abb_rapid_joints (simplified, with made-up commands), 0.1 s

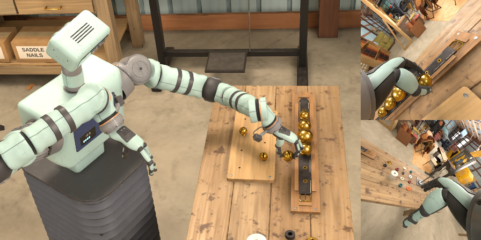R joints 125 75 -74 122 -121 106 -138, 438 -142 1178, 0 0 -100, 100 0 0, 81, tips 13 -10 103, 18 89 104, 3 90 105. L joints 42 51 -18 93 62 -104 84, 593 370 877, -1 -1 -100, -88 -47 1, 32, tips 13 -16 105, 18 -61 106, 4 -61 106. Torso joints 214. Base. Camera 1243 -840 2123, -53 58 -61, 79 61 -11
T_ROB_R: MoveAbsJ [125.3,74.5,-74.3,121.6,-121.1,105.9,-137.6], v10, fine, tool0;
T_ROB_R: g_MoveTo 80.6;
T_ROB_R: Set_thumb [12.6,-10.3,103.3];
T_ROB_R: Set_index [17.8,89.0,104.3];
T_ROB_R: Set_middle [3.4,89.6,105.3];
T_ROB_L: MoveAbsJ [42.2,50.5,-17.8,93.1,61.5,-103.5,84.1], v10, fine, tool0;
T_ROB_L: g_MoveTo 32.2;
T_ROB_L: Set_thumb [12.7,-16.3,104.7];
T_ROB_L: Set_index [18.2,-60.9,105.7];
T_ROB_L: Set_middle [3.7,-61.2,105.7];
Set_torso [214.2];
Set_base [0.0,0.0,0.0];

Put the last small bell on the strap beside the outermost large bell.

T_ROB_L: MoveAbsJ [46.4,48.9,-19.1,82.1,57.5,-95.2,76.2], v500, fine, tool0;
T_ROB_L: g_MoveTo 17.7;
T_ROB_L: Set_thumb [13.6,-28.2,102.6];
T_ROB_L: Set_index [17.7,-53.7,104.5];
T_ROB_L: Set_middle [4.0,-55.9,104.4];
